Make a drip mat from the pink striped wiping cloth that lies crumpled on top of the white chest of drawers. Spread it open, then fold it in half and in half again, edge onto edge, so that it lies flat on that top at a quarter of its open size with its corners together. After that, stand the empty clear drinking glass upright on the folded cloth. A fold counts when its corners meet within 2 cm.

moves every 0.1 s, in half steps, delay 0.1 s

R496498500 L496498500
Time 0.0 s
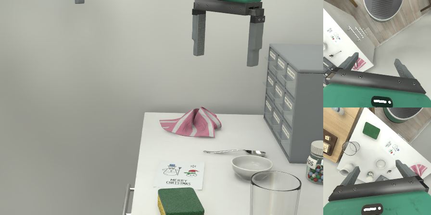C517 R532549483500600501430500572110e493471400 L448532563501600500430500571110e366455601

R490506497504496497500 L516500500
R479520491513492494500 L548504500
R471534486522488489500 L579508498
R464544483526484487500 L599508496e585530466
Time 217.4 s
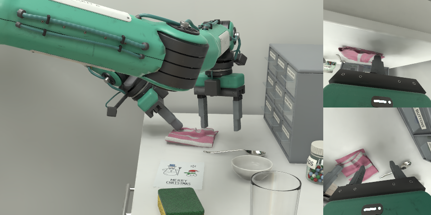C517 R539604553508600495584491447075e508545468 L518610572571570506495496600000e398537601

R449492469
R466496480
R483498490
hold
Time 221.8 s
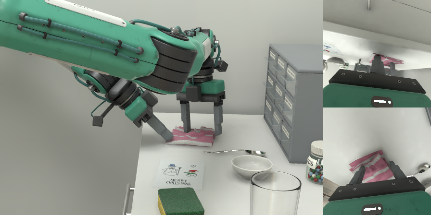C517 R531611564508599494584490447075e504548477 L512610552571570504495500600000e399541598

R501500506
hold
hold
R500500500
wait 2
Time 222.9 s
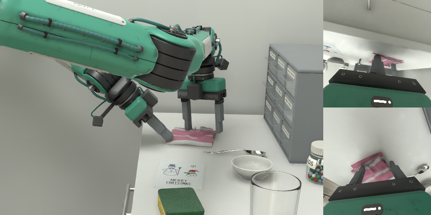C517 R531609566508599494584490447075e504548479 L512610552571570504495500600000e399541598

R510474483502500502500
R510478485
R505484491
R502492496
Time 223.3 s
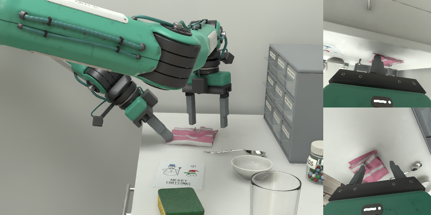C517 R534605563507600495584491447075e506546476 L512610552571570504495500600000e399541598

hold
hold
hold
R497502508502498500535
R496506520502498498500
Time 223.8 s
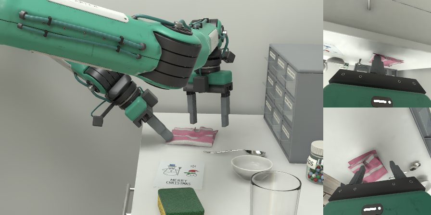C517 R534605563507600495584491447075e506546475 L512610552571570504495500600000e399541598

R496510532502496498500
R497512538504494497500
R496516530
R494520517
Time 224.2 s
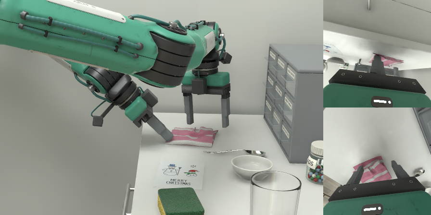C517 R534607569509600498586491449097e504546480 L512610552571570504495500600000e399541598

R495518507
R498514502
R498508500
hold
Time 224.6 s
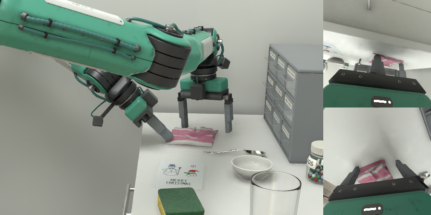C517 R533611571509600498586491449110e502548483 L512610552571570504495500600000e399541598

R498502498
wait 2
R500502498
R502502496
R505502495
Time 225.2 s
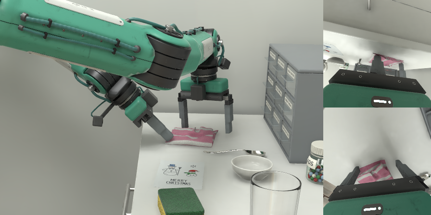C517 R534611571508600498586492449110e502548483 L512610552571570504495500600000e399541598

R509502493
R509502493
R509502493
R507502495
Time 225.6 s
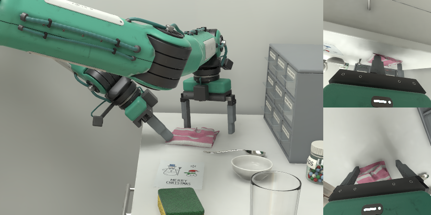C517 R535611570508600498586492449110e502548483 L512610552571570504495500600000e399541598

R505502495
R502502496
hold
hold
L498500500
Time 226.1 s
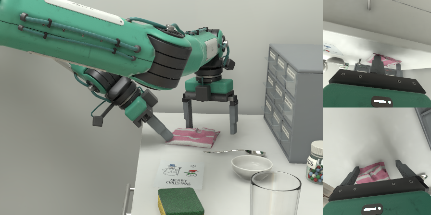C517 R536611570508600498586492449110e502548482 L512610552571570504495500600000e399541598

L498494502
L499486510500500502500
L501476522
L505474537500502502500
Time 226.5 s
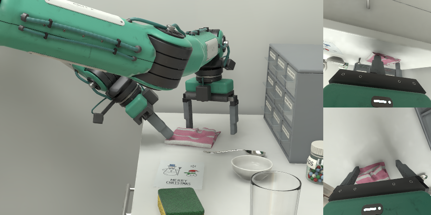C517 R536611570508600498586492449110e502548482 L512608554570571504495500600000e399539599

L508480547500502504500
L509492554500504504500
L509500556500504502500
L506502547500504502500
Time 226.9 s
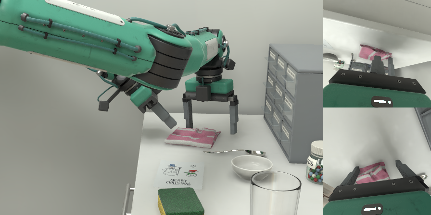C517 R536611570508600498586492449110e502548482 L514605564569573502497500600000e398534601

L502502531
L500500514
hold
hold
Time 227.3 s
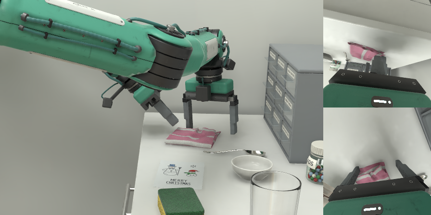C517 R536611570508600498586492449110e502548482 L515606570568573501499500600000e397533603

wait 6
L502500498
L508502501
L512504501
L514506504
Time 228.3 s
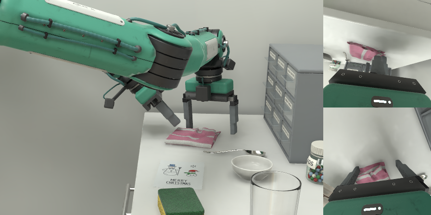C517 R536611570508600498586492449110e502548482 L517606570568573501499500600000e398533602

L508510503
L500512500
L494510501
L492506503
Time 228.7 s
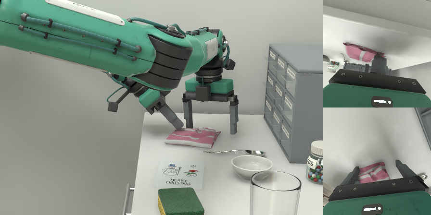C517 R536611570508600498586492449110e502548482 L518609570568573501499500600000e399535600

L492504503
L494506501
hold
L496504501
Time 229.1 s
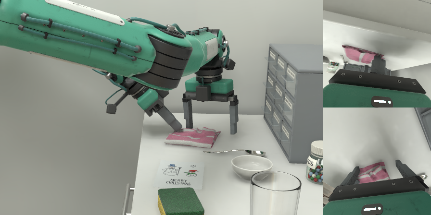C517 R536611570508600498586492449110e502548482 L518610571568573501499500600000e399535600

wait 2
L494504501498500502500
L494504503496500501500
R500502496 L492504503494500501500
L491504505492500501500
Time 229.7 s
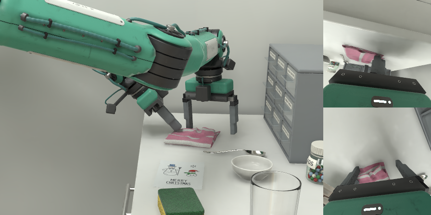C517 R536611570508600498586492449110e502548482 L517610571568573499499502600000e398536601

L493504507492500501500
R499502494 L495504509
hold
Re500492502 L496506503
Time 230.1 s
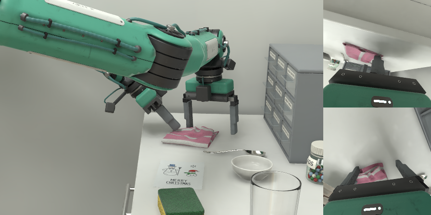C517 R536611569508600499586492449110e503548482 L517610572568573496499507600000e397536602

hold
R500502496
hold
hold
R500498498 L496502501
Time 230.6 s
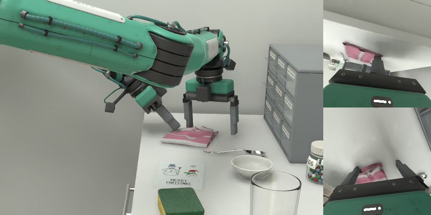C517 R536611569508600499586492449110e503547481 L517610572569573496499507600000e397536602

R500492498 L496498501502500502500
R502484496 L496490501506498501500
R505474495 L494484501508498501500
R512468487496500501500 L494480501508496503500
R519470480496500503500 L496482503508494503500
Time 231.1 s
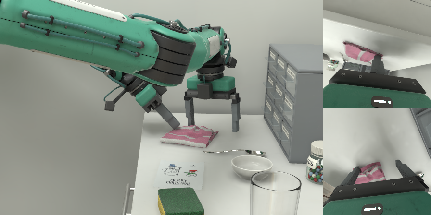C517 R538609568509600498586491449110e504546481 L516609573568573499498504600000e397534603

R530482469496502501500 L498488504504496502500
R539492463498506500500 L500492504501498504500
R534498468 L500494504
R521498478500504500500 L498496502
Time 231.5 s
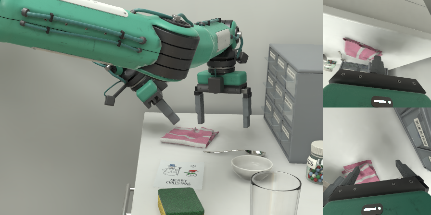C517 R544605563507600495585491448110e506543478 L516606574566575503495500600000e398532602

R507498489
hold
hold
hold
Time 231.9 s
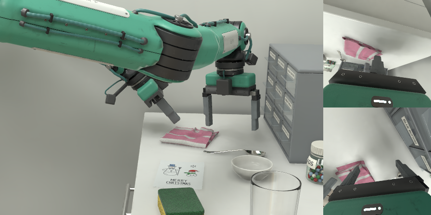C517 R547605560507600495584491446110e506543477 L516606574566575503495500600000e398531602

R500500498 L503500504502500500500
R500504496 L511500511506500501500
R502508496 L518500518510500501500
R505510495 L522500521512500500500
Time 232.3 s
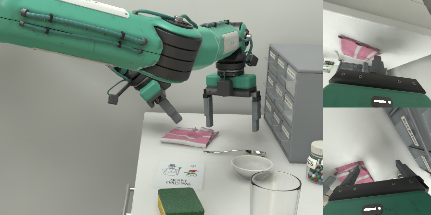C517 R548606559507600495584491446110e506543477 L518606576565576505495497600000e399531601

R503512494 L520504517512500500500
R501512494 L515508512508500501500
R500510498 L506512503504500500500
R498508500 L500512500
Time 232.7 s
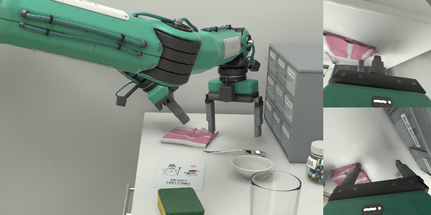C517 R549609558507600495584491446110e506545477 L523608579565576510495490599000e403532597

R496504500 L498510498
R498502500 L498508500
R498500500 L496506500
L496502500
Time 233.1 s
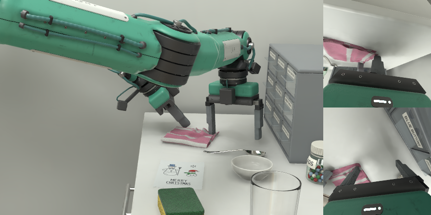C517 R550611558507600495584491446110e505545477 L523611579565575511495490599000e404534595

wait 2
L496502500
L494504499
L492504501
L488504502
L487504504
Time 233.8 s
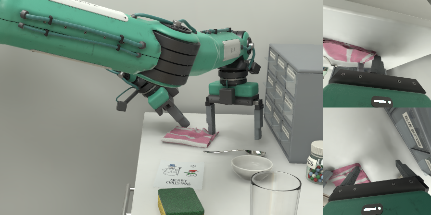C517 R549611558507600495584492446110e505545477 L523611579565575511495490599000e403534596

L487504504
L485504504
L485504504
L487504504
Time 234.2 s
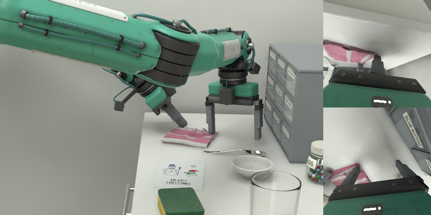C517 R549611558507600495584492446110e505545477 L521611579565575511495490599000e402534597

hold
L492504503
hold
hold
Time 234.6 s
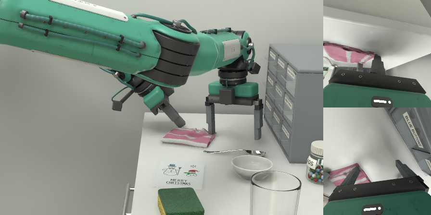C517 R549611558507600495584492446110e505545477 L520611580565575511495490599000e401533598

hold
L496500501
L496498501
L496494501
L494488499
L487480494492502499500
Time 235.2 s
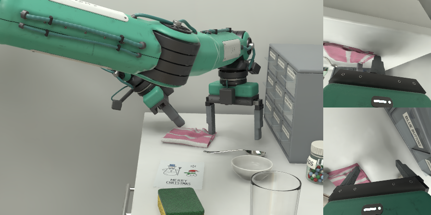C517 R549611558507600495584492446110e505545477 L520610580565575511495490599000e401533599

L481476492484506498500
L481478494486506500500
L487486494490504501500
L493494495
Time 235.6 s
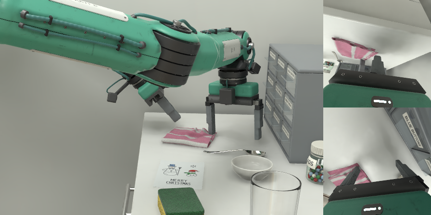C517 R549610558507600495584491446110e505545477 L517606579565576502498499600000e398531603

hold
hold
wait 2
R496490500 L495496489
R496482500 L495494479
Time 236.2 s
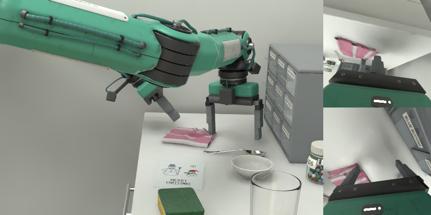C517 R549611558507600495584492446110e505545477 L516606578565576501499500600000e397531603

R492474499 L492490465500498498500
R488472499 L489490458
R488476499 L488492464
R490482501 L493494477
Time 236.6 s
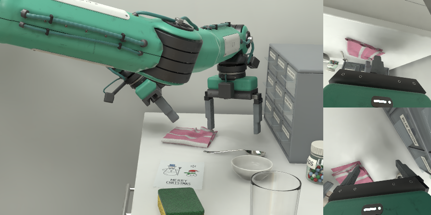C517 R548606558507600495584491446110e506544476 L515605572566575501498500600000e398530603

L495496489
hold
hold
hold
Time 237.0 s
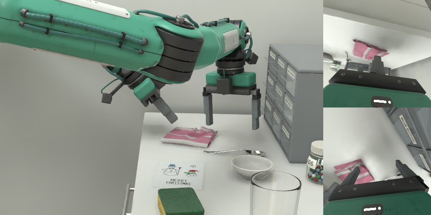C517 R548604558507600495584491446110e507543475 L515604569566575501498500600000e398530602

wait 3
R492496501500506500460 L493496491500498500500
R487496504500514500460 L488496480
R481496510500524498460 L486494468
R474496513498532498460 L481496461500498498500
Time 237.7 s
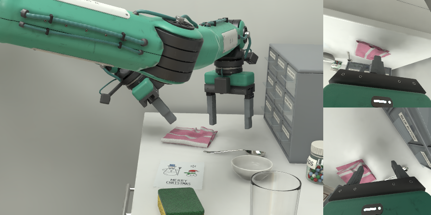C517 R546604559507600494580491440074e506543476 L513604566566575502497500600000e398530602

R472496515498534500460 L477496457
R470498516500534500473 L475498457
R468498518500532498500 L475498459
R470498516498532498500 L474500463500498500500
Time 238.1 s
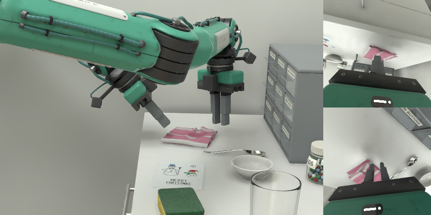C517 R540604563505600492562491422018e505544479 L509603557566575503496500600000e398531602

R470498516498534500500 L479500471
R468500518498534500500 L485500478
R468500518500534498500e491498527 L491498491
R469498518500534498500e489498525
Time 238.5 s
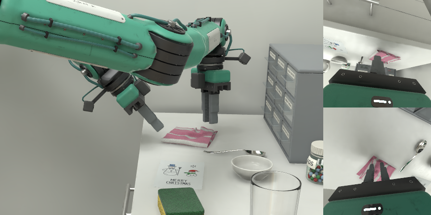C517 R534604567503599489541489409018e503546483 L506604551566575503495500600000e398532602

R470498516498532500500
R470502516498532500500
R472502517500534500500
R474500515500534498500
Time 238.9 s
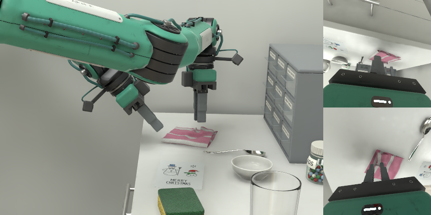C517 R528605570501599488517488402018e501546487 L506604551566575503495500600000e398532602

R474500513498534498500
R474502513498532500500
R476502511500532500500
R481502510500534500500
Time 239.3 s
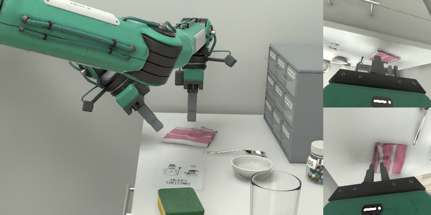C517 R523606573498599487492487401018e498548490 L506604551566575503495500600000e398532602

R483504508498534500500
R483504508498534498500
R485502506500534498500
R487500504500532500500
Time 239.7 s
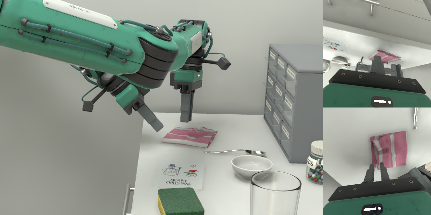C517 R520607575495599487467486407018e496550493 L506604551566575503495500600000e398532602

R490502503498532500500
R492504503498532500500
R494502503500526498500
R496500500500516498500
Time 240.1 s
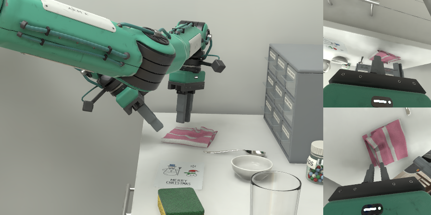C517 R519608576492599488446486417018e495551494 L506604551566575503495500600000e398532602

R496498498500508500500
hold
hold
R496500500
R494504497
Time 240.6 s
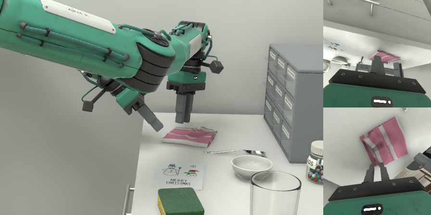C517 R518608576491599489441486421018e495552493 L506604551566575503495500600000e398532602

R493510495
R495512495
R494512497
R496510500
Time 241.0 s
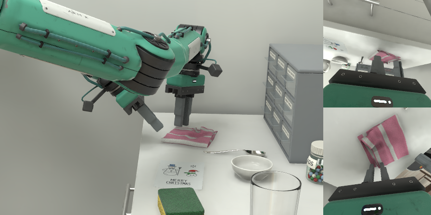C517 R518610576491599489441486421018e495553493 L506604551566575503495500600000e398532602

R496510500
R498508500
R498508498
hold
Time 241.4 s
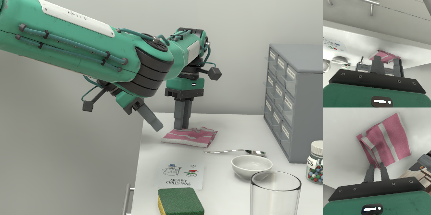C517 R518612576492599489441486420018e494554493 L506603551566575503495500600000e398532602

hold
hold
R496512498502500498500
R496514498507500495500e505508489
Re503504490
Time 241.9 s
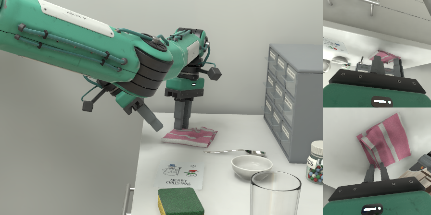C517 R518612576493599490441487420018e494554492 L506604551566575503495500600000e398532602

hold
hold
hold
R496512498496500503491
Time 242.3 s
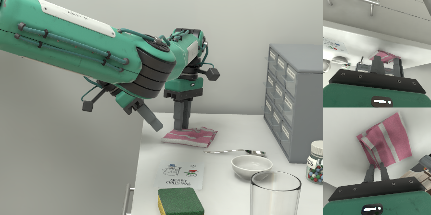C517 R518612576495600492441491420018e496554490 L505604551566575503495500600000e398532602

R496512498493500505491
hold
hold
hold
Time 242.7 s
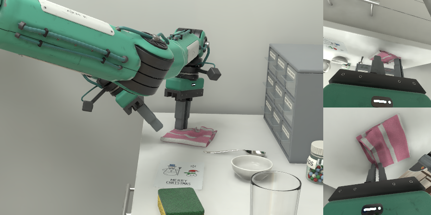C517 R518612576492599489441487420009e495553493 L505604551566575503495500600000e398532602

hold
R496512498496500503495
R496510498493500505495
hold
hold
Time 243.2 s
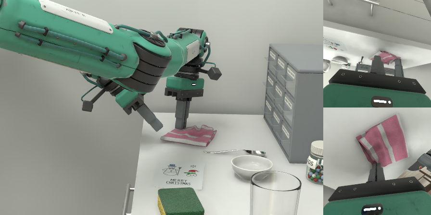C517 R517612576490599487441483421002e494552495 L505604551566575503495500600000e398532602

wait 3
R499500496
R499492496
R498492498
hold
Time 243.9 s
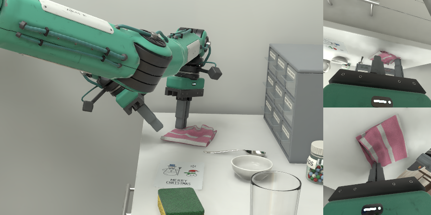C517 R517612576490599486441483421002e494552495 L506604551566575503495500600000e398532602

hold
hold
R498492500500500500518
R500486502502500498500
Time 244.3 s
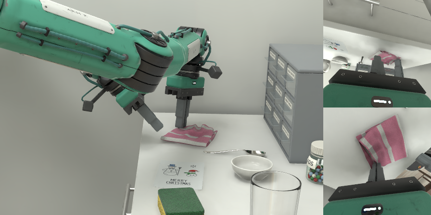C517 R517611576490599487441483421002e494552494 L506603551566575503495500600000e398532602

R499480506504500497500
R499478508504500497500
R500478514504500497500
R500482518504500497500
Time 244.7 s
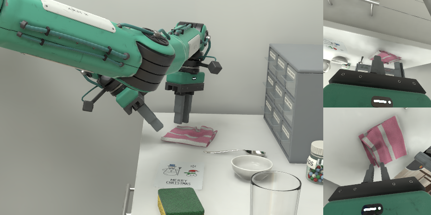C517 R518608577492599489441486420020e495551494 L506604551566575503495500600000e398532602

R498488516
R497492510
R497494506500500498500
hold
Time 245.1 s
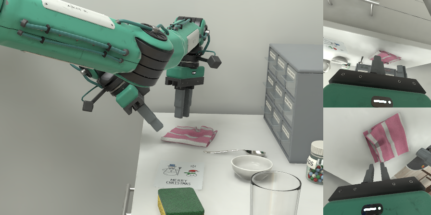C517 R518606580493599491441488420020e494549496 L506604551566575503495500600000e398532602

hold
hold
R499488490506500503500 L498498500
R504476482513500506500 L500498502
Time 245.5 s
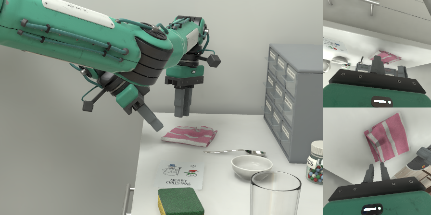C517 R518605581494599491441489420020e494549496 L506604551566575503495500600000e398532602

R509466473521502507500 L500496504500502498500
R510458467525502509500 L501496506
R513456461525500511500 L505496511500502500500
R515458462527500513500 L510496517
